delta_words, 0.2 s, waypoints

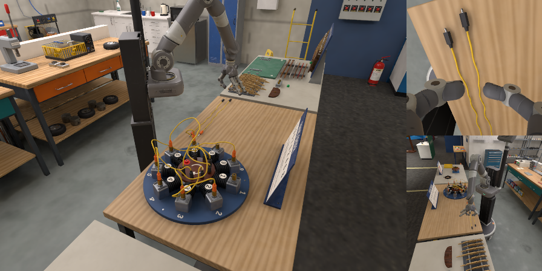R 167 669 1590, -4 100 0, 75 4 -66, 24, tips 0 -25 158, 30 125 157, 0 22 160, -30 125 156. Base. Camera 1644, 0 56 83, 100 0 0

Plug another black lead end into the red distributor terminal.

R right 13 down 29 away 48 ccw 5 tipright 3 open 1t500500500i500500500m500500500r500501500
